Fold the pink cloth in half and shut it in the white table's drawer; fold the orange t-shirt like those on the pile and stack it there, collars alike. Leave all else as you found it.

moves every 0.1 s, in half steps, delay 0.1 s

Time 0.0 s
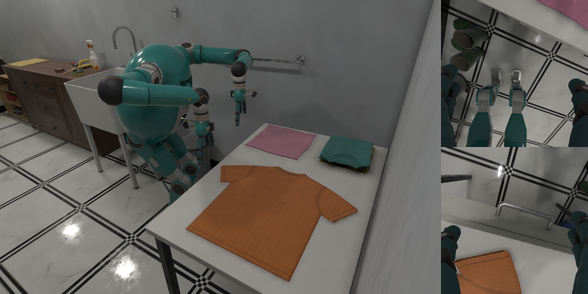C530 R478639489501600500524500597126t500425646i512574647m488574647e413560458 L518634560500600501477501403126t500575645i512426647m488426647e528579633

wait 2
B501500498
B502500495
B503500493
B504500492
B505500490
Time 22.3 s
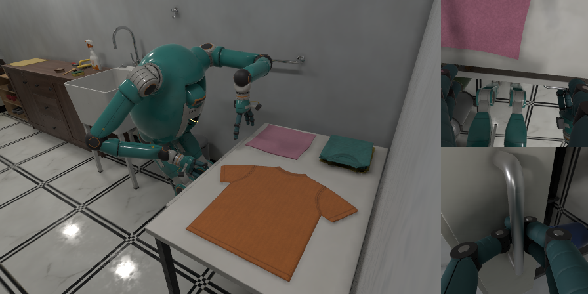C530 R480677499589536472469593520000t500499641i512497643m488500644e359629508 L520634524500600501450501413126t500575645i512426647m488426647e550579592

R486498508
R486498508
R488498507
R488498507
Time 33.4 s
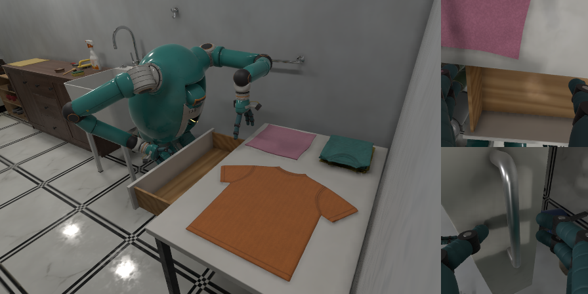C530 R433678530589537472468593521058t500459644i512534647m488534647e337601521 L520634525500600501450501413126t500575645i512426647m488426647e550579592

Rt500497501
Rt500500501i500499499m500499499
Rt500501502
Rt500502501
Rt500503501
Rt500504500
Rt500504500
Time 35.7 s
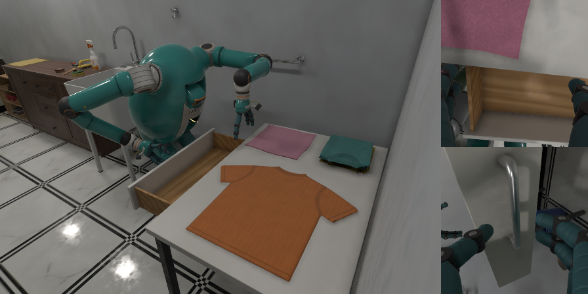C530 R423673533589536472469593520050t500466646i512533646m488533646e335595520 L520634524500600501450501413126t500575645i512426647m488426647e550579592

R488464484492490486500
R485456481490488485500
R483446478490488485500
R483440475492490483500
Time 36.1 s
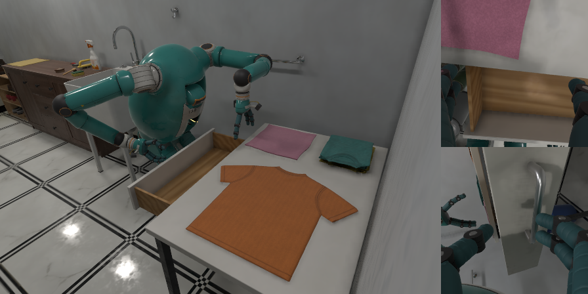C530 R420662529595524479478597511050t500466646i512533646m488533646e337587509 L520634524500600501450501413126t500575645i512426647m488426647e550579592

R482434474492490483500
R480428475490488485500
R482428474490490485500e524454440
R484436477492492486500e530464438
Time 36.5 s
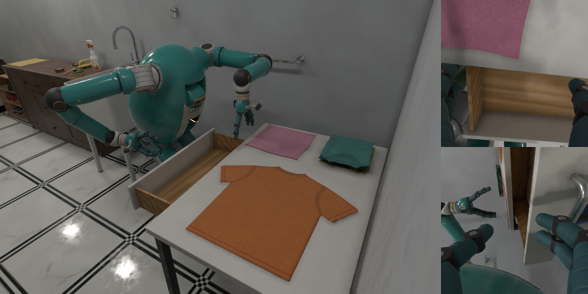C530 R416647524598512486488599504050t500466646i512533646m488533646e340577497 L520634525500600501450501413126t500575645i512426647m488426647e550579592

R488450482495494491500e528472449
R493466488498496494500e521482468
R495484494e510492484
hold
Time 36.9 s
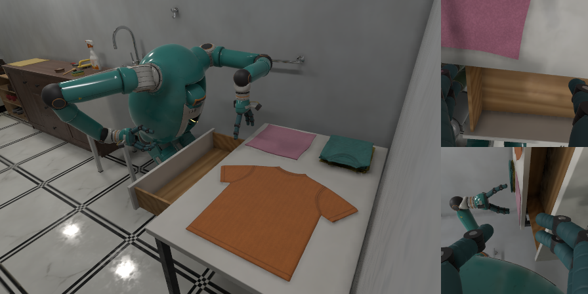C530 R414639521599508489493600501050t500466646i512533646m488533646e345572489 L520634524500600501450501413126t500575645i512426647m488426647e550579592

R500500500499502498500
hold
hold
R505500493 L503500500500498500500t500497500i500504500m500504500
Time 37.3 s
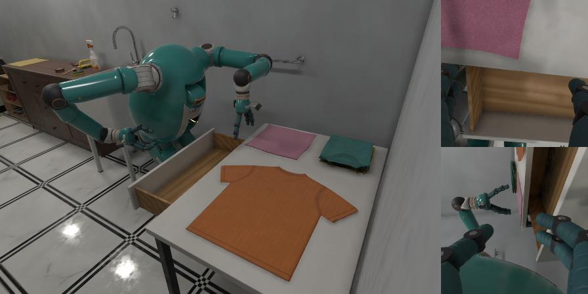C530 R414639521599507488493600501050t500466646i512533646m488533646e345572489 L520634524500600501450501413126t500575645i512426647m488426647e550579592

R510500487 L504500502t500488500i500512500m500512500
R520500477500498500500 L507500502500494500500t500488500i500512500m500512500
R527500466 L511500504500492500500t500490500i500511500m500511500
R538498454 L514500504500490500500t500493500i500511500m500511500
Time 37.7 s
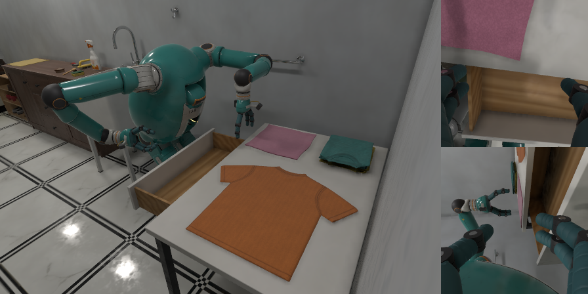C530 R417639517599507489493600501050t500466646i512533646m488533646e346572487 L521634525500600501453501412109t500564646i512438647m488438647e550579593

R547496447499500498500 L518500506500486500500t500494500i500511500m500511500
R555498441 L521500507500484500500t500494500i500511500m500511500
R559498440 L525500508500482500500t500494500i500511500m500511500
R561496441502500499500 L527500509500478500500t500493500i500511500m500511500
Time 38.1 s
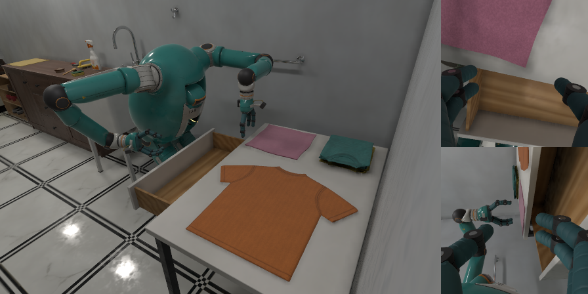C530 R428638506599506490494600500050t500466646i512533646m488533646e353571479 L525634526500600501462501407089t500557646i512450647m488450647e551579595

R562496443 L532500511500476500500t500492500i500511500m500511500
R562496443499500498500 L534500511500476500500t500491500i500512500m500512500
R563496444 L534500511500474500500t500491500i500505500m500505500
R564496449500498500500 L534500511500474500500t500491500i500505500m500505500
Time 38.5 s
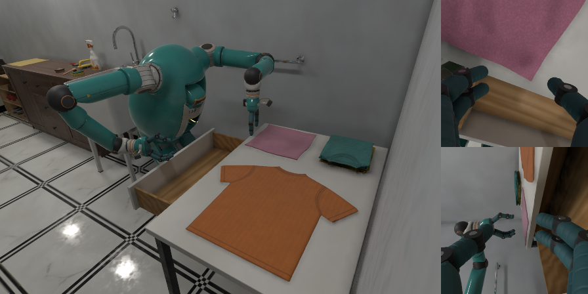C530 R442637494599504490496600500050t500466646i512533646m488533646e361569472 L532634529500600501479501402067t500547646i512463647m488463647e553579599

R565496450 L534500511500474500500t500491500i500503500m500503500
R568496451 L534500511500474500500t500494500i500501500m500501500
R569496452500502503500 L536502513500474500500t500492499i500508499m500508499
R572494453501502507500 L536500513500474500500t500497500i500501500m500501500
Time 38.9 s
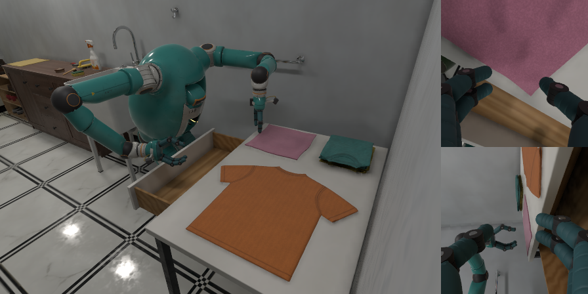C530 R457636483599504491496600500050t500466646i512533646m488533646e368569467 L539634531500600501499501400055t500538646i512466647m488466647e555579603

R578492453502500512500e553478470 L533500512500474500500t500492499i500507499m500507499
R583490454501500514500e551478474 L534500511500474500500t500499500i500498500m500498500
R586490454501502514500e536486481 L536500513500474500500
R586490457501502514500 L536500513499474498500
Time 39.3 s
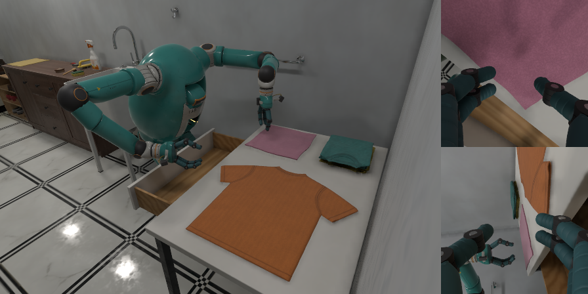C530 R477634472599514491486599501050t500466646i512533646m488533646e378566461 L548634534499600501521501402047t500533645i512469646m488469646e557579608

R586492460501502514500 L534500511499474498500
R584494464501502514500 L534500511500474500500
R580492469501502514500 L534500511500474500500
R572494478501502514500 L534500511500474500500
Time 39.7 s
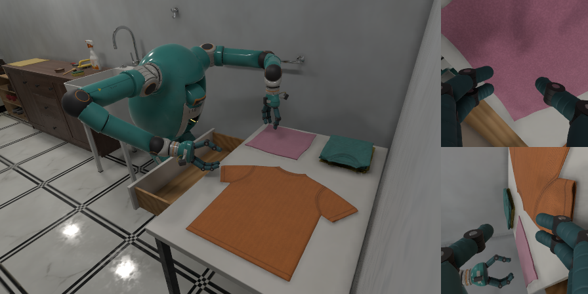C530 R493633465597522490478597502050t500466646i512533646m488533646e380570460 L554634537500600500538500407049t500534646i512467646m488467646e558579610

R565496489502500516500 L534500511500474500500
R557498498505502519500 L532500511500476500500
R548498505506506523500 L529500510500478500500
R544498513506508526500 L526500510500480500500
